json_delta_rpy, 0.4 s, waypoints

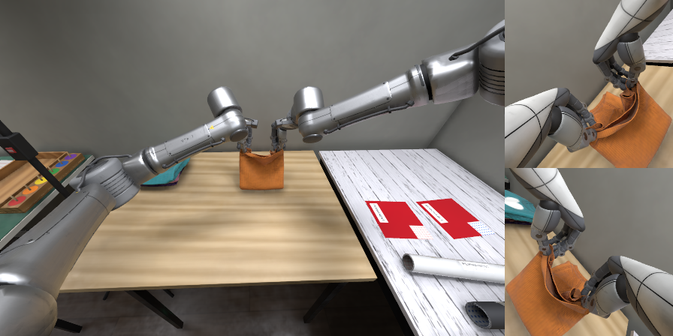R 723 -120 164, -1 0 -100, 94 33 -1, 0, tips 18 47 133, 25 60 135, 7 60 134, -11 56 131. L 723 10 165, -1 0 -100, -95 33 1, 0, tips 18 -45 132, 25 -60 135, 6 -60 134, -11 -56 131. Base. Camera 141 -3 560, 76 -2 -65, -3 -100 0

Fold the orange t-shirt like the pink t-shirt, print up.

{"right": {"position": {"x": 57.8, "y": -0.6, "z": -26.9}, "rotation": {"roll": 0.2, "pitch": -0.7, "yaw": 1.0}, "thumb": {"thumb_x": 0.9, "thumb_y": 11.6, "thumb_z": -5.0}, "index": {"index_x": -1.4, "index_y": -8.1, "index_z": -3.1}, "middle": {"middle_x": -0.3, "middle_y": -3.7, "middle_z": -1.8}, "ring": {"ring_x": 0.0, "ring_y": 0.8, "ring_z": 0.0}}, "left": {"position": {"x": 57.7, "y": -0.8, "z": -26.3}, "rotation": {"roll": -0.1, "pitch": -0.6, "yaw": 0.0}, "thumb": {"thumb_x": 1.0, "thumb_y": -12.0, "thumb_z": -4.0}, "index": {"index_x": -1.6, "index_y": 7.9, "index_z": -3.0}, "middle": {"middle_x": 0.0, "middle_y": 2.9, "middle_z": -1.0}, "ring": {"ring_x": 0.0, "ring_y": 0.1, "ring_z": 0.0}}, "base": {"forward": 0.3, "left": 0.0, "turn_left": 0.0}}
